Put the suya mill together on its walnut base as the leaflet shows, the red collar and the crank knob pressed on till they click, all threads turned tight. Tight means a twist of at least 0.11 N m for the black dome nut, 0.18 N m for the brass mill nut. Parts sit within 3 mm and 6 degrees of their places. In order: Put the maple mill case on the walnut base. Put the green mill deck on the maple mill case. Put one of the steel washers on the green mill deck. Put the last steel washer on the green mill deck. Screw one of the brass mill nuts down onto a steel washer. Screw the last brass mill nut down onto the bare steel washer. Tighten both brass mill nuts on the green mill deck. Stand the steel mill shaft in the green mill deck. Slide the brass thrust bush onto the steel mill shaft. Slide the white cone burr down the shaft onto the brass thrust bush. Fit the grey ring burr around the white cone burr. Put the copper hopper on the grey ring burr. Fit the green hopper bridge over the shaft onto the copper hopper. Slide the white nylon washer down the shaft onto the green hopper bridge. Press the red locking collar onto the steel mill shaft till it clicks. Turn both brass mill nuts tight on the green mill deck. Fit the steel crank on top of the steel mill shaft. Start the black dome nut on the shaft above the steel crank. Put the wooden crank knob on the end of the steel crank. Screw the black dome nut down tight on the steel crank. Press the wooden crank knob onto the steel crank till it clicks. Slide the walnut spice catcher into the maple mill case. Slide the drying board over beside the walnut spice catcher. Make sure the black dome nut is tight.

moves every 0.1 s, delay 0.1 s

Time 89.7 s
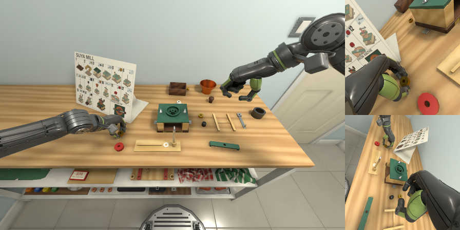C546 R553566329499600500409500542010t517529606i517565608m507544574r490540566l479539559e624545271 L437622333501600500474501403021t515473624i523436625m506437625r490460564l479461558e373560261 E500546

Lr500500497
Lm500505498r500500497l500500498
Lr500500497l500500498
L500496499t500492498i500504499l500500498
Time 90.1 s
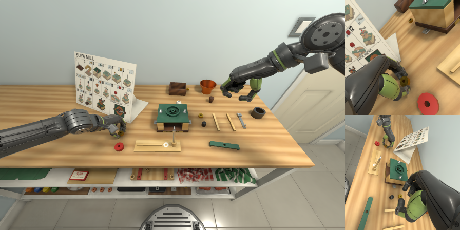C546 R553566329499600500409500542010t517529606i517565608m507544574r490540566l479539559e624545271 L437622333501600501474501403021t516473624i523436625m507437625r490460560l479460555e373560261 E500546

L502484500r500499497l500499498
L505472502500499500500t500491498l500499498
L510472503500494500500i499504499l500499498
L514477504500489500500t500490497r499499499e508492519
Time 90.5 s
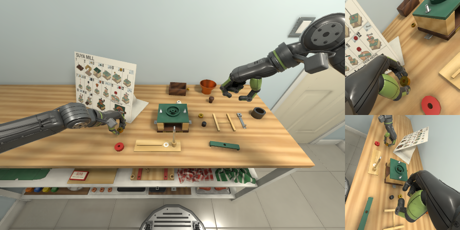C546 R553566329500600500409500542010t517529606i517565608m507544574r490540566l479539559e624545271 L438614334501600500476501403021t515473624i524437625m507437625r491459557l479459552e373559261 E500546

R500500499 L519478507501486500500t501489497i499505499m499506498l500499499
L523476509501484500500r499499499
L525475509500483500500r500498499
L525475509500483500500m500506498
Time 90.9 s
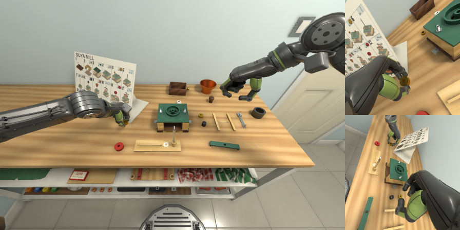C546 R553566329500600500409500542010t517529606i517565608m507544574r490540566l479539559e624545271 L447604338501600501498501400019t516472624i523438625m506437625r490458556l478458551e378556272 E500546

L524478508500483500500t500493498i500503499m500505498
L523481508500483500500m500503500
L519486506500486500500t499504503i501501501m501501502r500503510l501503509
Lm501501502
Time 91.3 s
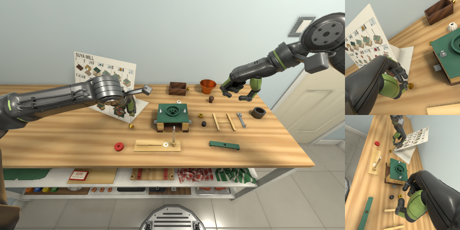C546 R553566329499600500409500542010t517529606i517565608m507544574r490540566l479539559e624545271 L457595342501600501523501403002t516461621i523443624m506444623r490457556l478458551e389552287 E500546

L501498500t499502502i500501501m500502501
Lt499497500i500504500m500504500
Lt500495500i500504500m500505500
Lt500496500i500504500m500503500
